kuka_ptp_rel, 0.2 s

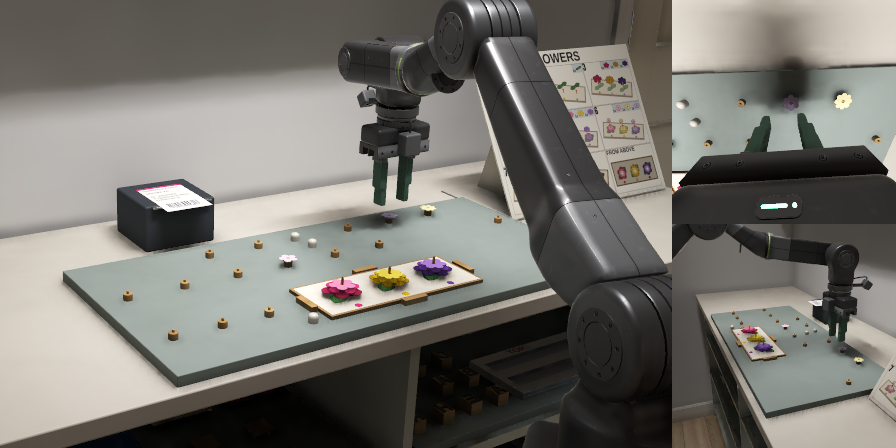R joints 51 63 34 0 83 -15, 460 -595 71, 0 1 -100, -58 -81 0, 38. Torso joints 377. Base. Camera 119 992 597, 25 -91 -34, -96 -28 5

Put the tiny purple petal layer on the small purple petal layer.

PTP_REL {A1 0.42, A2 2.35, A3 -3.97, A4 -0.13, A5 1.47, A6 1.70}
